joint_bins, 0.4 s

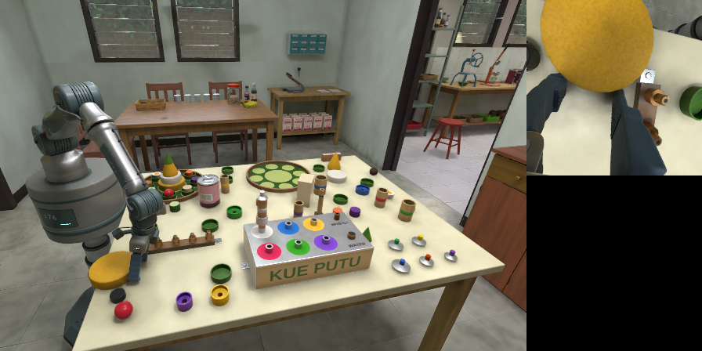R joints -54 56 82 -5 58 -39, 382 452 22, -10 -27 -96, -99 -9 13, 70. Torso joints 269. Base. Camera 1065 879 694, -89 -3 -45, -4 100 1

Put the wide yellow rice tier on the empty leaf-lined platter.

132 122 142 126 120 126 198 128 128 128 128
